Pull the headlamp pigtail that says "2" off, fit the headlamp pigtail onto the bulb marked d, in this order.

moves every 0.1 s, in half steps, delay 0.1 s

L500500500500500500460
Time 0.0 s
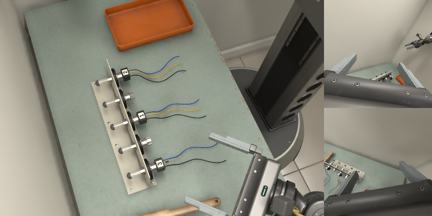C565 R437667422458573446419497559110e498587419 L521665298408507539537484591110e639688286

L488510507504498497460
L468524516510494494460
L449540528514492489460
L434550541517490484500
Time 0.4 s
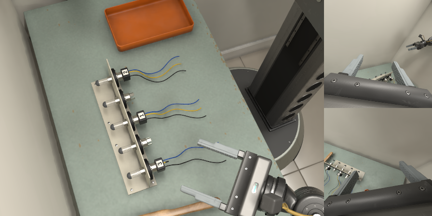C565 R438667422458573446419497559110e498588419 L514670302407509536533477591063e633692288

L429554555518488482500
L431550565518488482500
L437546572516490481500
L439544577514492480500e422536542
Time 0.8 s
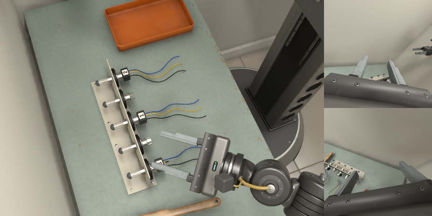C565 R437667422458573446419497559110e498587419 L499681315406517530522461590051e618700295

L445540582511494481500e422532547
L450538589508494479500
L456534592506494478500
L463530595503494479500
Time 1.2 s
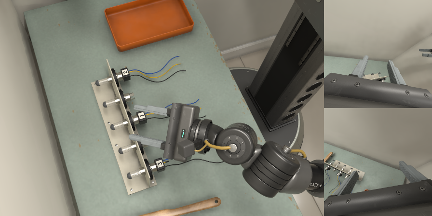C565 R437667422458573446419497559110e498587419 L488689333408529528512453587051e602706305

L468530598501496480500
L475528599498496481500
L483528600496496480500e435514566
L491528602492496480500e438512572
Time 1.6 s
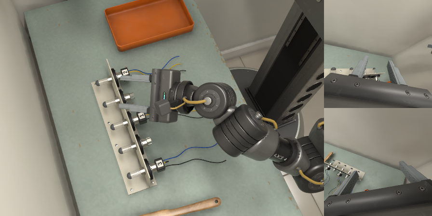C565 R437667422458573446419497559110e498587419 L482696354413542524502452588051e587709317

L498530601486494482500e448510575
L502530601484494483500
L508528588480494486500e466498533
L513524570478494490500e455468460
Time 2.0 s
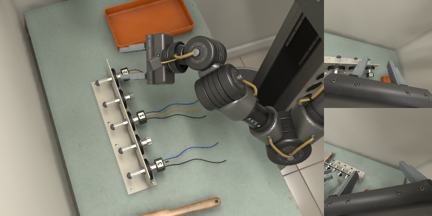C565 R437667422458573446419497559110e498587419 L482702376417554515493463593051e578710330

L518528555478494491500
L521532544476494495500
L524536538470492499500
L523534527469492500500e416432504
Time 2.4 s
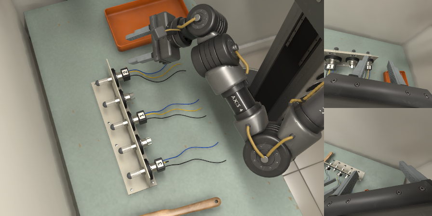C565 R437667422458573446419497559110e498587419 L487709386419558496485485598051e558692316

L517526519472492502500
L515520510479494503500
L511512501485496504500
L507508499490498502500
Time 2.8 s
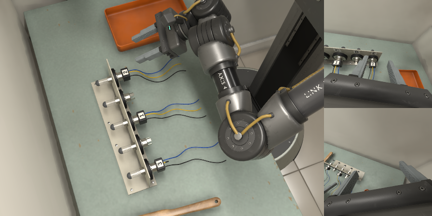C565 R438667422458573446419497559110e498587419 L489712388418555485481498598051e549685321

L503504499
hold
hold
L500502500
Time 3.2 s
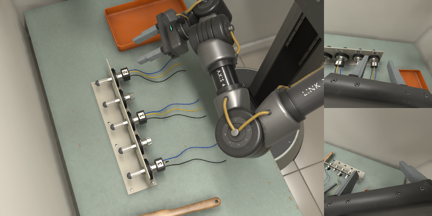C565 R437667422458573446419497559110e498587419 L490713388418554484481500598051e549685322

L498514499500498500500
L496530500500496500500
L491546500501492498500
L487562500501490498500
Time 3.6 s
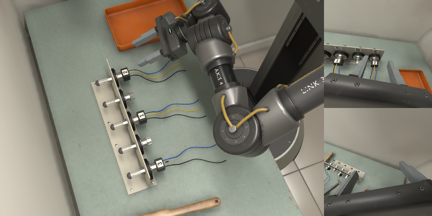C565 R437667422458573446419497559110e498587419 L488721387419555480476500597051e546683323

L483574498500486500500
L478576494500484500500
L475566492501486498500
L471554491503488499500
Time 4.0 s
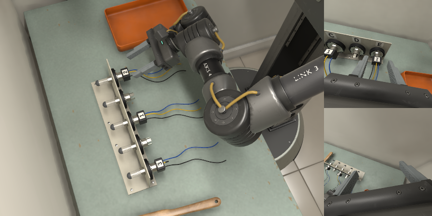C565 R437667422458573446419497559110e498587419 L483736386421555472466500594051e542681330

L472540489
L478526491
L483516494
L490508497
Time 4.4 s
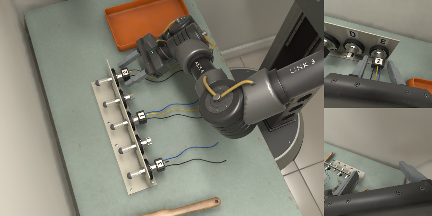C565 R437667422458573446419497559110e498587419 L478741384422555471464499593051e540679333

L495502497
hold
L500500500
hold
L502500501500500500460
L500500500498500499460
L500500500500500500460
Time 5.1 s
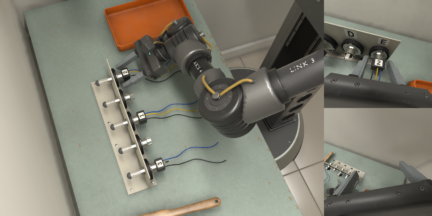C565 R437667422458573446419497559110e498587419 L478741384422555470465500594051e540679333

L500500500500500500500
hold
hold
hold
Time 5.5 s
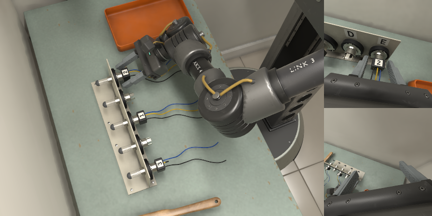C565 R437667422458573446419497559110e498587419 L478742384422555471465500594050e540679333

L502500501500500500460
L502498501500500500470
hold
hold
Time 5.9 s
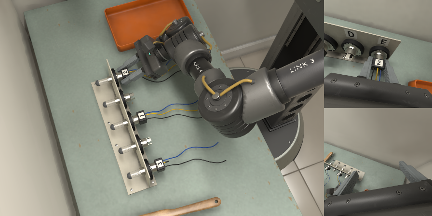C565 R437667422458573446419497559110e498587419 L478742384422555470464500593029e540679333

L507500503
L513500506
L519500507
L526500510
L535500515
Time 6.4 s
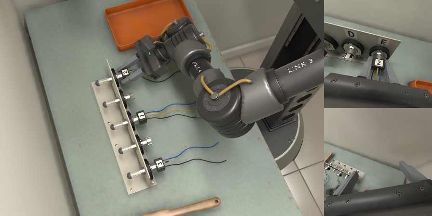C565 R436668422458573446419497559110e498587419 L478741384422554470464500593029e539679333

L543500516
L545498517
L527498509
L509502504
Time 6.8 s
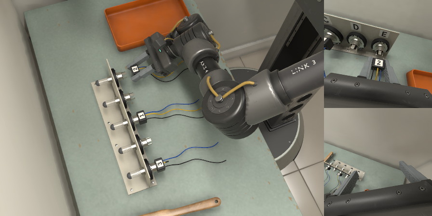C565 R438667422458573446419497559110e498587419 L486741387422555470465500594030e542682334

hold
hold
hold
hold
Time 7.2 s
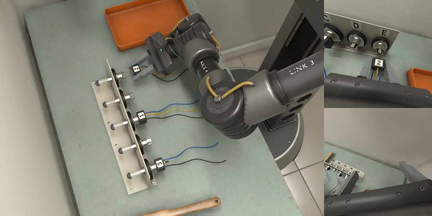C565 R437667422458573446419497559110e498587419 L486742387422555470464500593029e542682334

hold
L506500487
L511500472
L517500455
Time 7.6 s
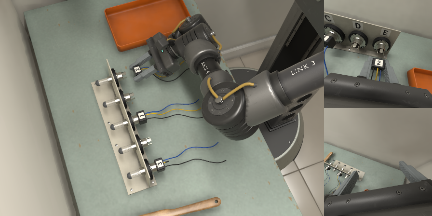C565 R437667422458573446419497559110e498587419 L487742384422555470465500594029e542682331

L522500446
L520500445
L512500452
L499500464
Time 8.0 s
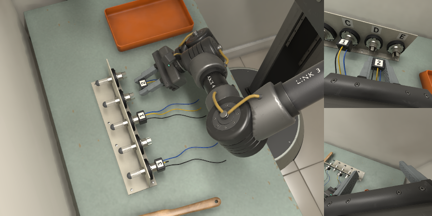C565 R438667422458573446419497559110e498587419 L491741373422555471465500594029e544678321

L492500474
L490500484
L488498492
L493498497
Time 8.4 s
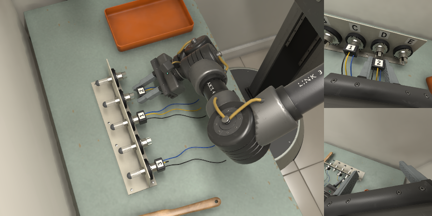C565 R437667422458573446419497559110e498587419 L489741369422555470464500593029e543676319

L496500498
hold
hold
L496498498
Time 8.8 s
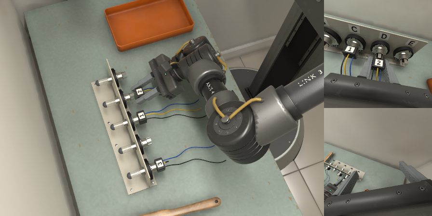C565 R437667422458573446419497559110e498587419 L488742369422555470464500593029e543676319

L492498498
L490500497
L490500497
L488500497
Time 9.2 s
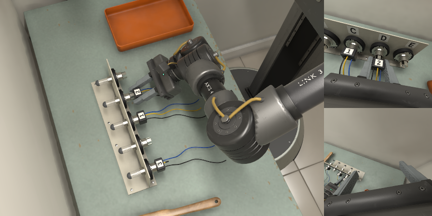C565 R437667422458573446419497559110e498587419 L486741368422555470464500593029e543675319

L487498496
L488498497
hold
hold
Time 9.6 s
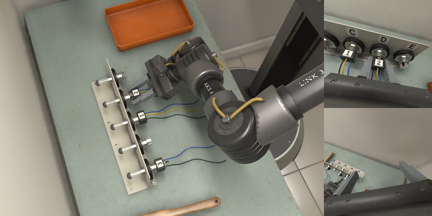C565 R438667422458573446419497559110e498587419 L486741368422556470465500594029e543675319

L485500495
L478500491
L476498491
L469500490
L466500488
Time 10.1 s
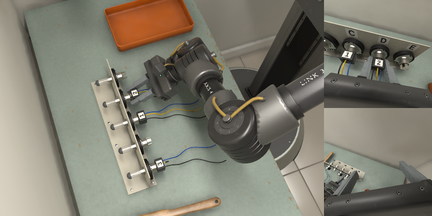C565 R438666422458573446419497559110e498587419 L485741368422556471465500594029e543674319

L464498487
hold
L472498489
L481498493
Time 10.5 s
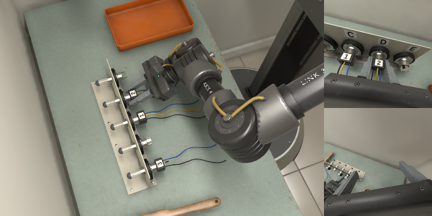C565 R439666422458573446419497559110e498587419 L484741368422556471465500594029e542674319

L493498497
L502498501
L507498503
L509498504
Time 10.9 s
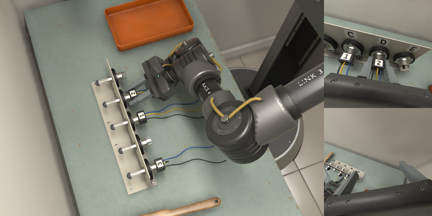C565 R437667422458573446419497559110e498587419 L484741368422555470465500594029e542674319

hold
hold
L509498504500500500531
hold
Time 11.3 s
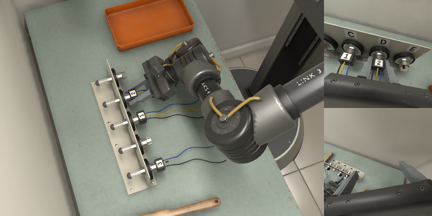C565 R437667422458573446419497559110e498587419 L484741368422555470464500593029e542674319

hold
hold
hold
L498502499
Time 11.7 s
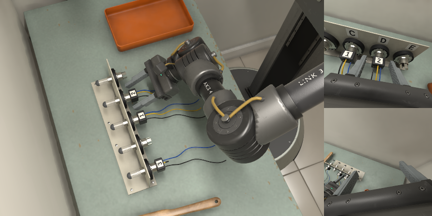C565 R438667422458573446419497559110e498587419 L485741368422555470464500593060e543675319

L505496503
L517486506
L531472510500502500500
L541456517502508501500
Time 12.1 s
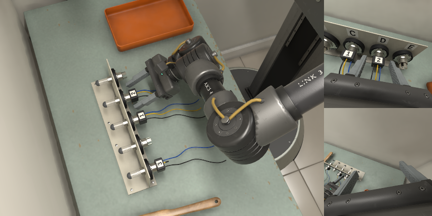C565 R437667422458573446419497559110e498587419 L488738369422555471465500594060e544676317

L544438519500512500500
L546424520500516500500e525508466
L541422517499516502500
L529432514499512502500
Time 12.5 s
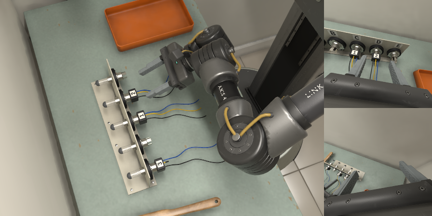C565 R437667422458573446419497559110e498587419 L497725373420555479474499597060e550678310

L518454509
L507478503500502500500
hold
hold
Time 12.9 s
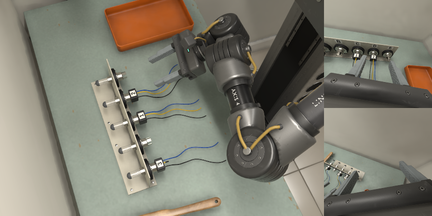C565 R437667422458573446419497559110e498587419 L500717375419555482478500598060e553681309

hold
hold
hold
hold
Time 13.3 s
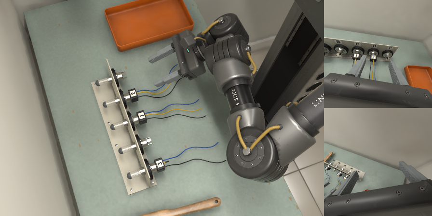C565 R437667422458573446419497559110e498587419 L500717375419555482478500598060e553681309

hold
hold
hold
hold
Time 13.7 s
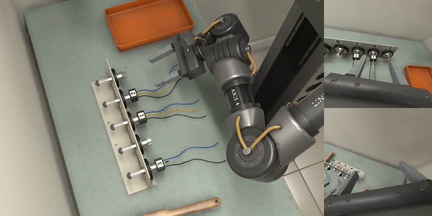C565 R437667422458573446419497559110e498587419 L500717375419555482478500598060e553681309

hold
hold
hold
hold
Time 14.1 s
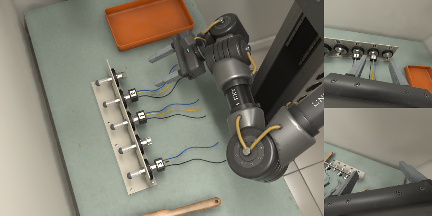C565 R437667422458573446419497559110e498587419 L500717375419555482478500598060e553681309

done
